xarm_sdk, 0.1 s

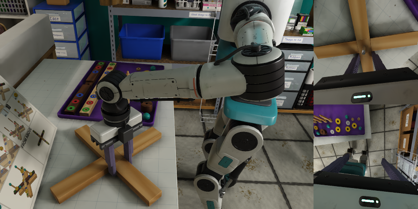R 278 -128 347, 0 0 -100, 0 -100 0, 128. L 326 554 17, -1 0 -100, -48 -88 0, 45. Base. Camera 102 991 568, 22 -79 -57, -95 -29 3
right.set_servo_cartesian([277.6, -127.8, 347.0, -179.9, 0.0, 0.0])
right.set_gripper_position(850)
left.set_servo_cartesian([326.4, 553.6, 16.5, 179.9, 0.5, -28.8])
left.set_gripper_position(296)
base.move(0.0, 0.0, 0.0)

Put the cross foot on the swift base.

right.set_servo_cartesian([277.6, -128.0, 347.0, -179.9, 0.0, 0.0])
left.set_servo_cartesian([326.0, 553.6, 16.2, 179.9, 0.4, -28.8])
left.set_gripper_position(362)
base.move(-0.1, 0.0, 0.0)
